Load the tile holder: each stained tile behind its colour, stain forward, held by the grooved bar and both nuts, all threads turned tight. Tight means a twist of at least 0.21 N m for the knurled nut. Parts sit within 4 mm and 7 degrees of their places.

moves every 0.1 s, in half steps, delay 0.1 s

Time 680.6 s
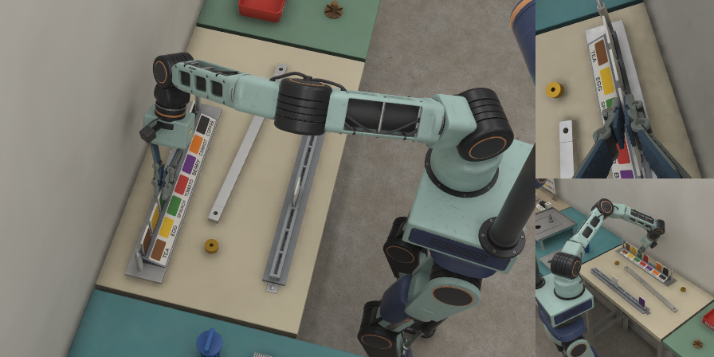C559 R453915491488587452403500524003e523815475

hold
hold
hold
hold
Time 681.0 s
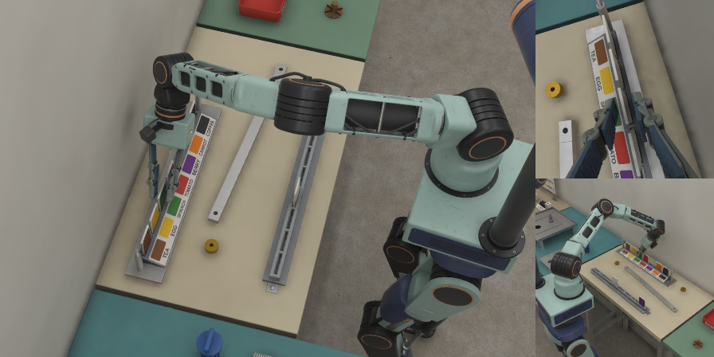C559 R453915491488587452403500524028e523815475

hold
hold
hold
hold
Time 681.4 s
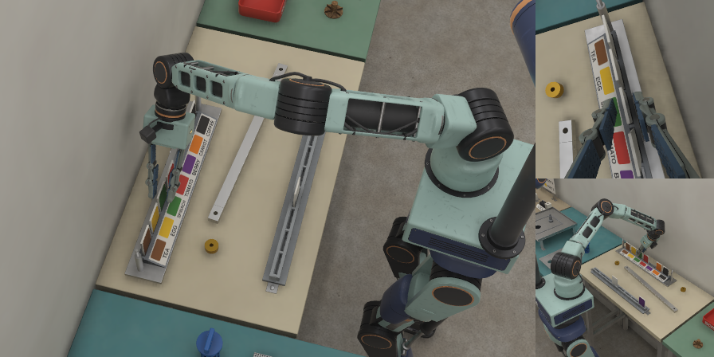C559 R453915491488587452403500524028e523815475

R500472500500500500513
R504444502
R521426513e519454494
R542430529e521450497
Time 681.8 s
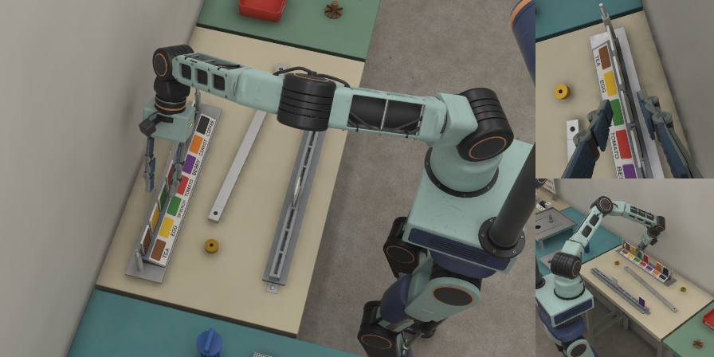C559 R454908491488587452403499524041e524811475

R564454544e523452503
R580484556e518462511
R586502559e513472518
R588504562e510476522
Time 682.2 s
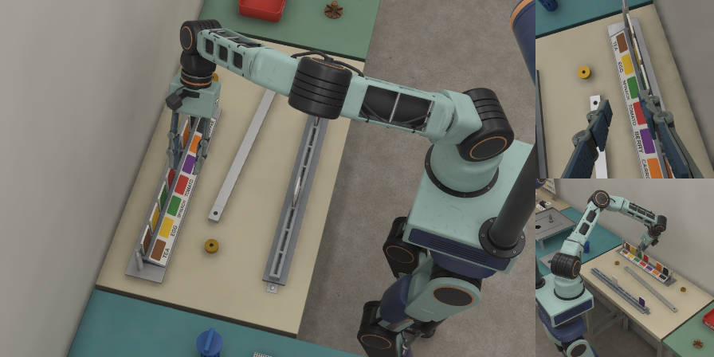C559 R468900501487587453403499524041e529801475

R588506562e508480526
R587506561e507482528
R588506562e504486532
R590504562e504490535
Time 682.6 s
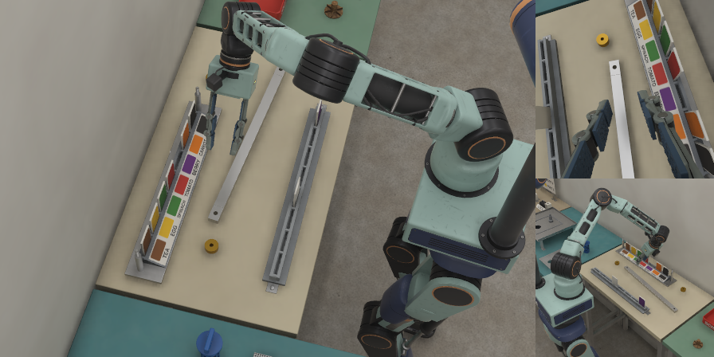C559 R488901515487587453403499524041e531796480

R587504561e503494537
R587506561e503496542
R587506561e502498547
R588506562e501502550
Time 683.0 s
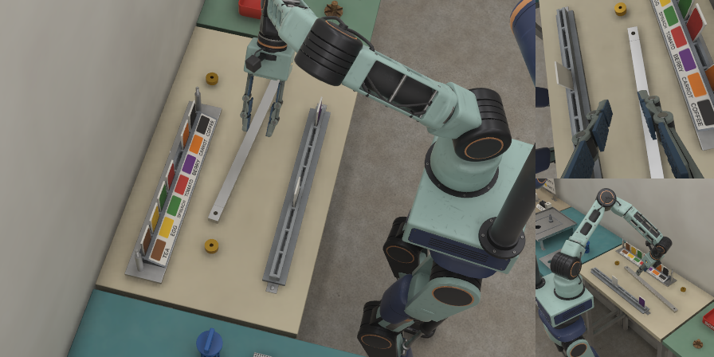C559 R507902528487587452403499524041e532794488

R587506561e503504554
R586506559e504506555
R587504561e504508560
R584504558e506510559
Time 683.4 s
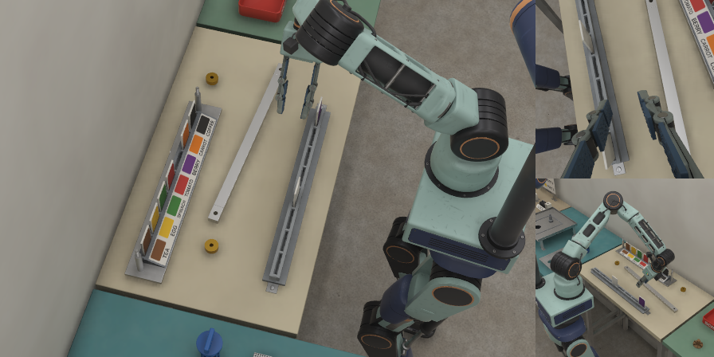C559 R526903541488587452403499524041e533794500

R565504546e507510549
R543502531500500500500e505508534
R522502515
R507502505
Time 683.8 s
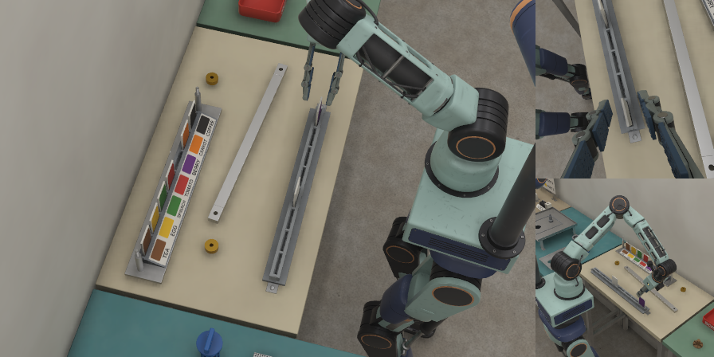C559 R539904550487587452403499524041e535796510

R500500500
hold
hold
hold
R500522500500500500482
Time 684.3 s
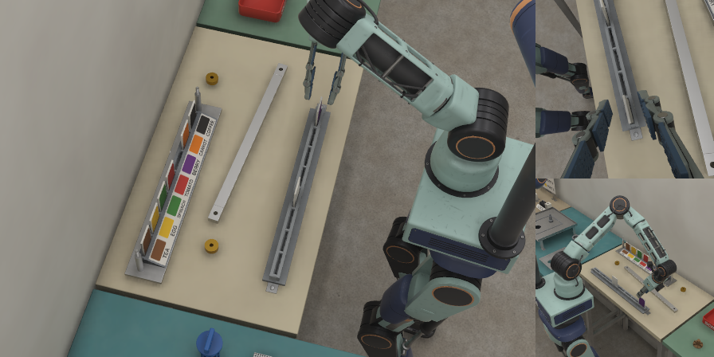C559 R539904551488587452403499524041e535796511

R503542501
R503544501499500498500
R501536502
R500530500
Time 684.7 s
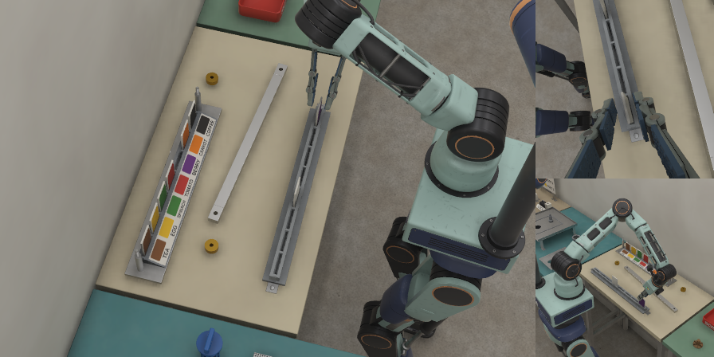C559 R540911551488587452403500524023e533800514

R500524500
R500514500
hold
hold
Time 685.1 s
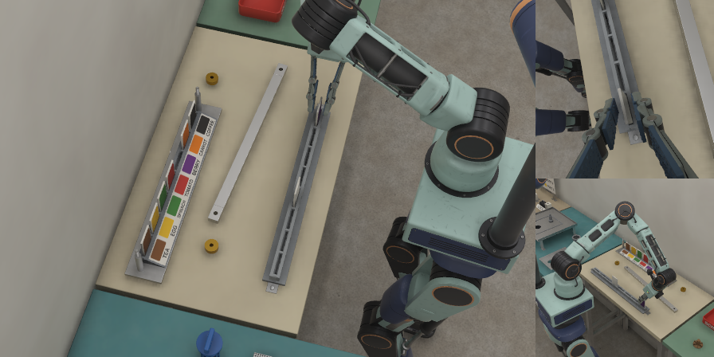C559 R540916551488587452403500524023e532803515

R500500500500500500477
hold
hold
hold
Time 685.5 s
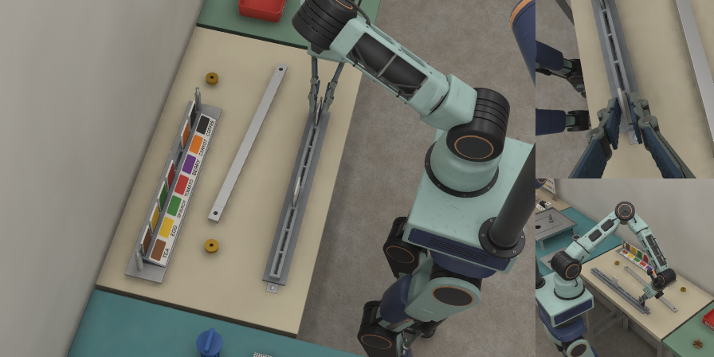C559 R540916551488587452403500524010e532803515

hold
hold
hold
hold
R500476500e501490490
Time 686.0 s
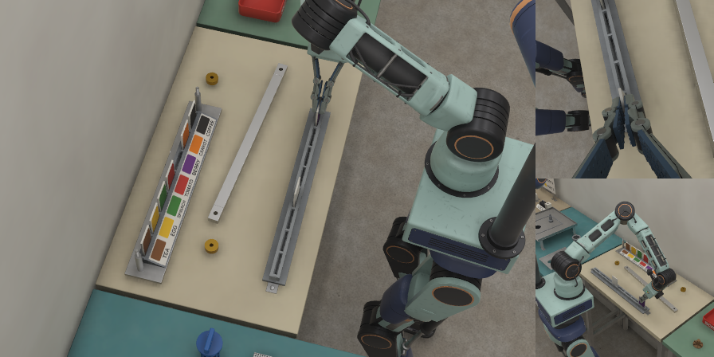C559 R540916551488587452403500524003e532803515

R500450500e508474482
R500426500e518456476
R495414496e524450470
R470414487e520452459
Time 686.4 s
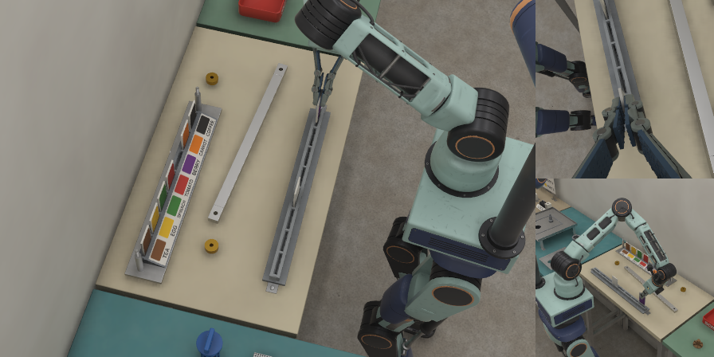C559 R540906551488587452403500524003e534797512

R440432475e510466453
R414462466e498486453
R402492461e490504458
R397504457e485512462
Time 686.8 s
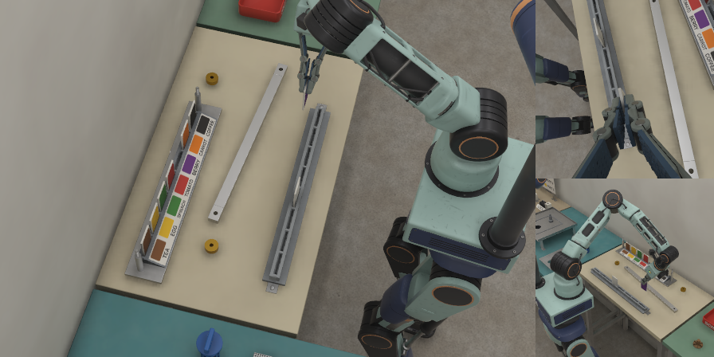C559 R528892546489587452403501524003e537790502

R397506457e485514465
R398506459e485516469
R398506459e484520472
R398506459
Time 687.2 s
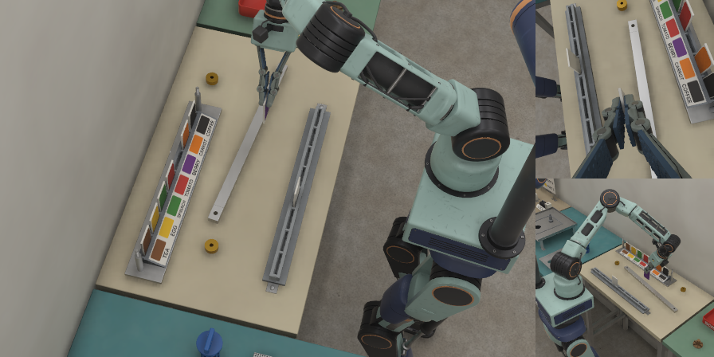C559 R506893537489587452403501524003e533793494

R398506459
R397506460
R398506459e481532488
R398506459e481536490
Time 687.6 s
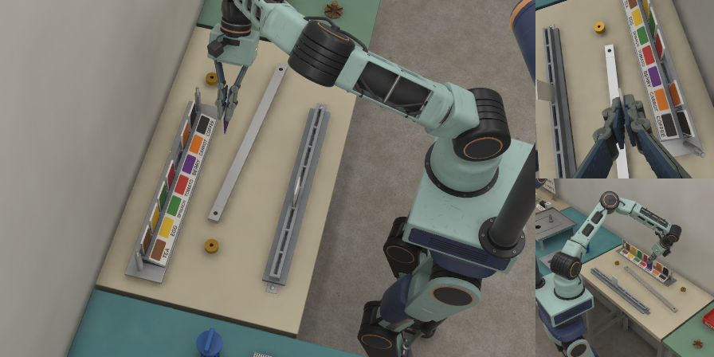C559 R483894528489587452403501524003e529799490

R403506463e482536496
R421504471
R445502481
R472500491
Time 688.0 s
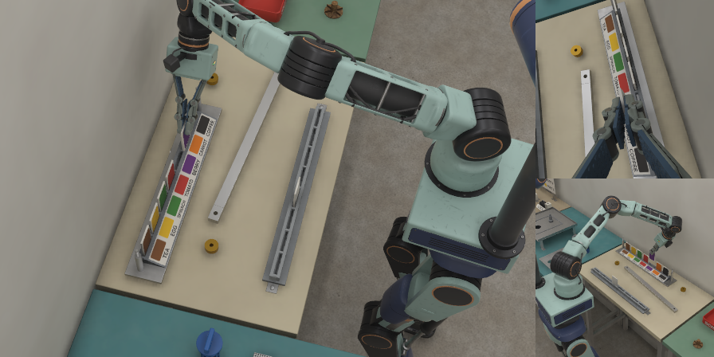C559 R463895519489587452403501523003e525807490

hold
hold
hold
R501522502
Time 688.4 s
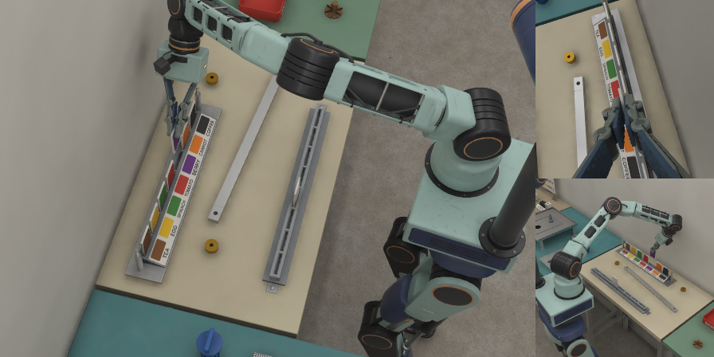C559 R460895518488587452403500524003e525808490

R501542502
R500558500
R500558500e488532500
R500546500
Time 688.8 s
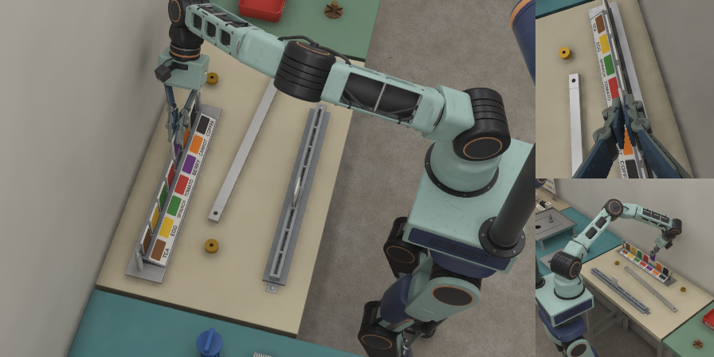C559 R460903518488587452403500524003e523811491

R500532500
R501522502
R500520500
R500522500
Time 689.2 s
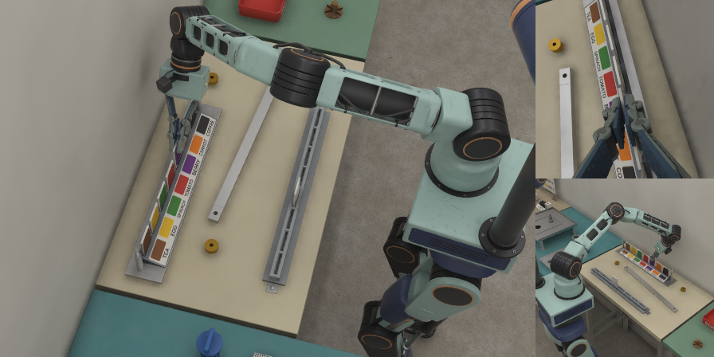C559 R460911518488587452403500524003e522816491

R500524500
R501516502
hold
hold
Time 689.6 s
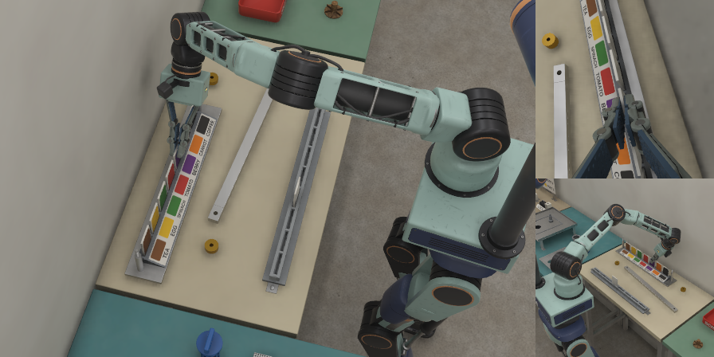C559 R460915518488587452403500524003e521818492

hold
hold
R500500500502500499522
hold
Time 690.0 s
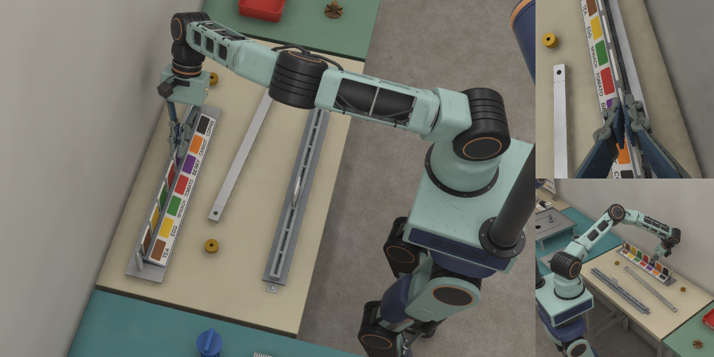C559 R460915518488587452403500524003e521818492

hold
hold
hold
hold
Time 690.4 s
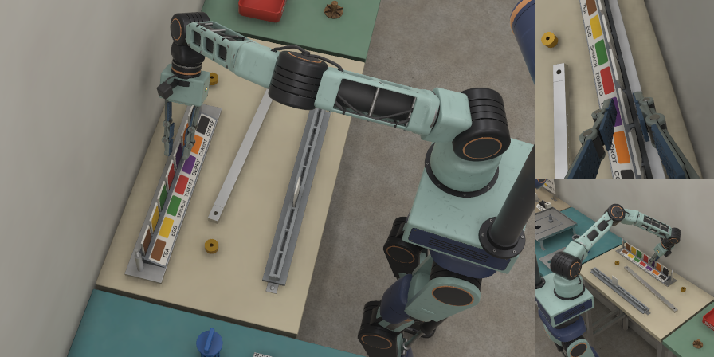C559 R460915518488587452403500524028e521818492

hold
hold
hold
hold
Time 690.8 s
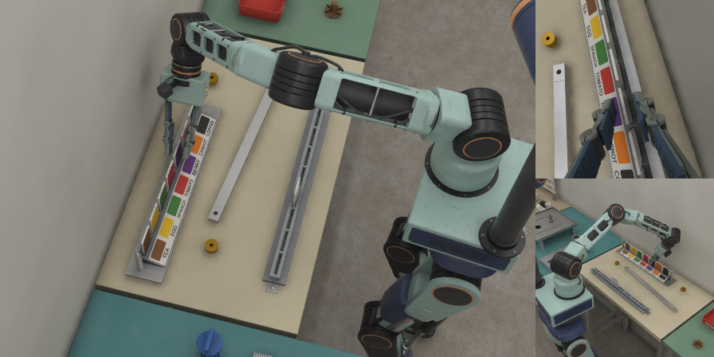C559 R460915518488587452403500524028e521818492

hold
hold
hold
hold
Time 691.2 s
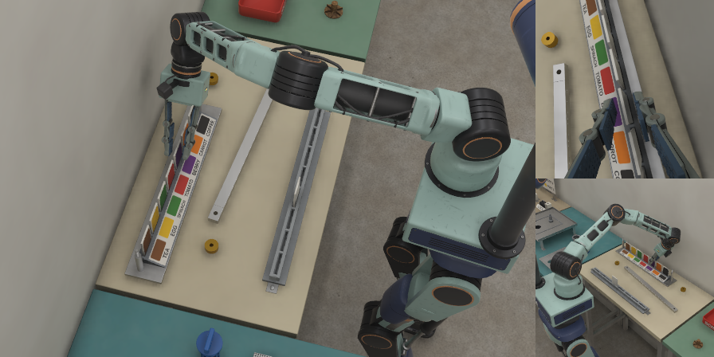C559 R460915518488587452403500524028e521818492

hold
hold
hold
hold
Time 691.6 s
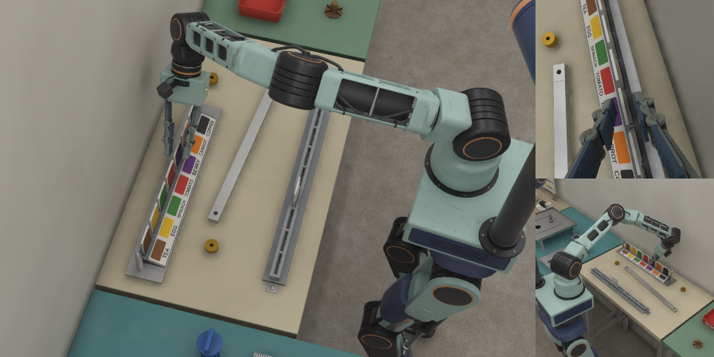C559 R460915518488587452403500524028e521818492

R500496500500500500513
R500476500
R504452502
R525438511500502500500e515458489
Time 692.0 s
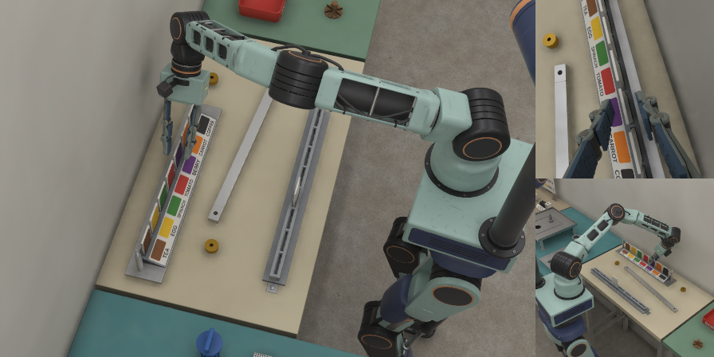C559 R460913518488587452403500524040e521817492

R550440522e518452487
R572466533498504501500e518458495
R585496541500506500500
R590512545499506498500
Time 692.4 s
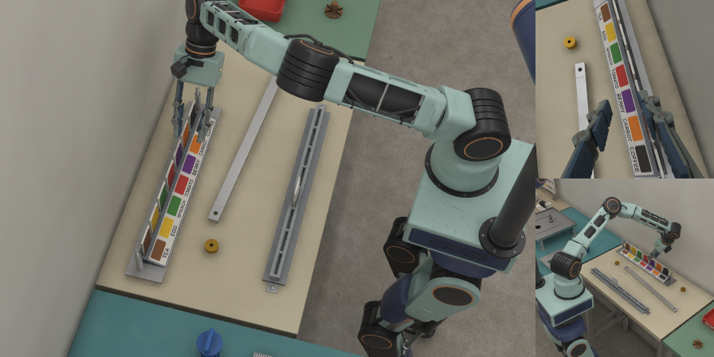C559 R469902523486587453404499526041e525807490

R589514544499506498500
R589514544499506498500
R585514541500504500500e506492519
R570510534502504499500
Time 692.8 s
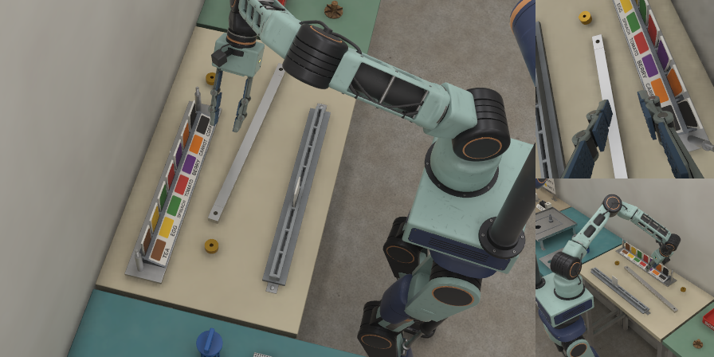C559 R489905532484587453405499531041e528802493

R546508520
R522504510
R507502505499500498500
hold
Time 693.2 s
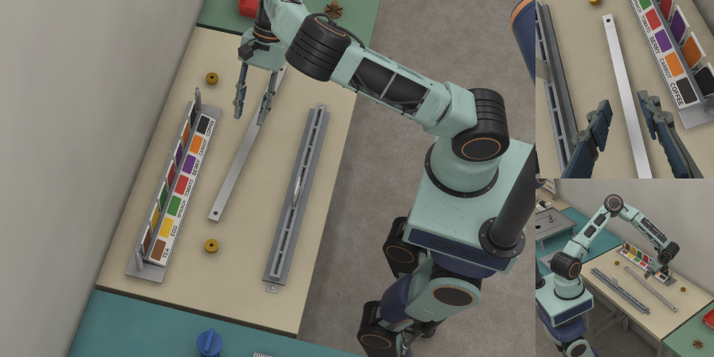C559 R500906537483587454406499533041e529801496

hold
R499524498500500500496
R499548498
R500562500e482538508
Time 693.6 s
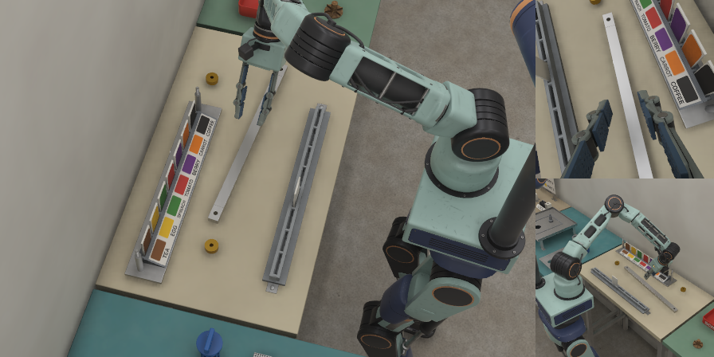C559 R500908537483587453406499533041e528802497

R499560503502500499500
R501552502
R500538500
R500530500
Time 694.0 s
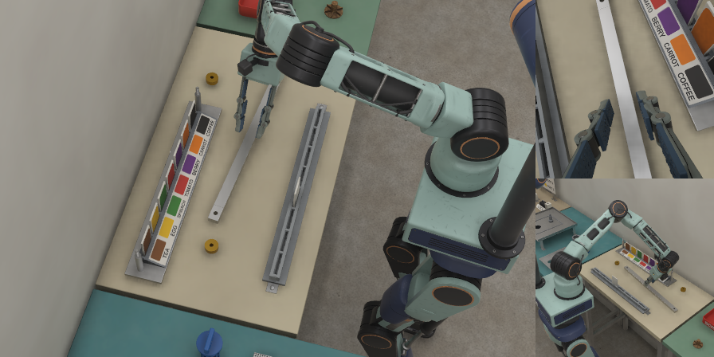C559 R500921538484587454406500533037e525810499

R500526500
R500518500
hold
hold
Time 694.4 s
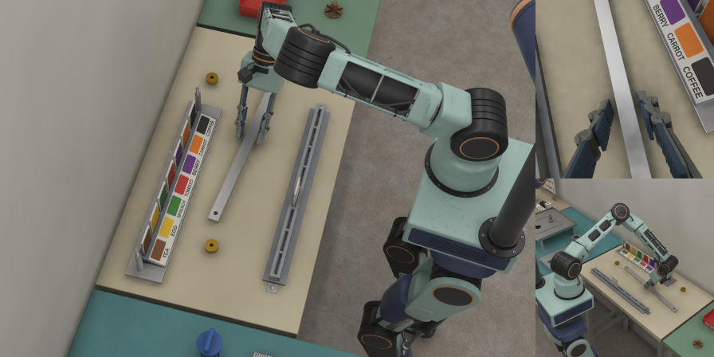C559 R500927538484587454406500533037e524813501

R500498500500500500463
hold
hold
hold
